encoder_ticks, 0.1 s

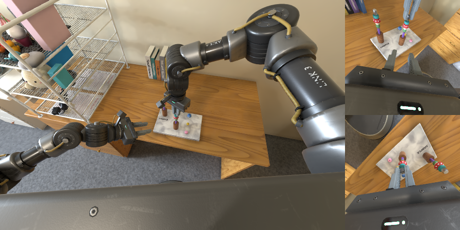R joints 95 4 -113 95 -67 3 -138, 489 -45 919, 0 0 -100, 67 74 0, 13. L joints 25 48 -54 125 -33 -22 -126, 420 99 906, 36 -77 -53, -90 -43 0, 32. Torso joints 784. Camera 120 -4 1469, 54 -3 -84, -6 -100 0
3131,2093,759,3125,1286,2086,481,13,2335,2593,1438,3474,1675,1795,617,32,784

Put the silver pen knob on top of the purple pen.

3124,2092,756,3120,1289,2081,478,8,2335,2592,1438,3474,1675,1794,617,32,784
